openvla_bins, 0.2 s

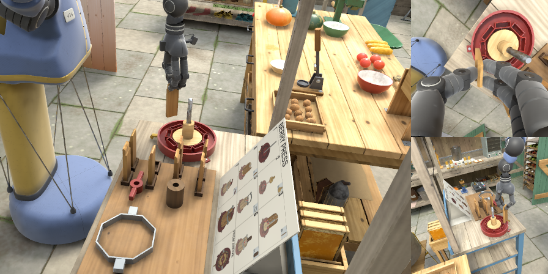R -110 -183 1311, -7 83 55, 50 50 -70, 3, tips 0 -13 176, 15 12 178, -15 13 178. Base. Camera 1689, 10 -81 -58

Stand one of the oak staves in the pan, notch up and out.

140 135 127 129 110 116 0 128 128 128 128 128 128 128 128 128 128 128 128
